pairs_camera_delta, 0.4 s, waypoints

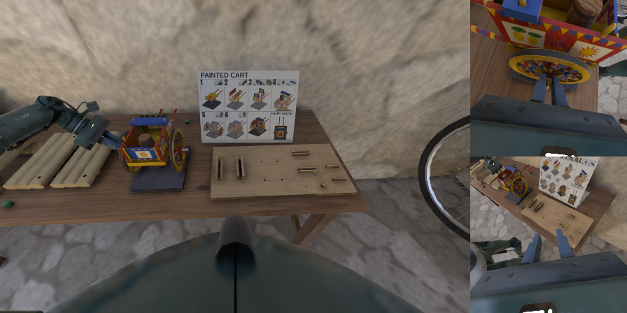R 392 -46 272, -58 5 81, 65 -57 50, 30. L -395 -33 623, 65 48 58, 4 74 -67, 12. Base. Head 0 48. Camera 546, 0 -67 -74

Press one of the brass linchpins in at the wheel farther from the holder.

R: position x=-1 y=-2 z=+2 rotation rx=-0.2 ry=+0.1 rz=-0.1 | L: position x=-1 y=+13 z=+15 rotation rx=-0.5 ry=-0.8 rz=+0.6 grip=-12 | base forward=+0 left=+0 turn_left=+0.0
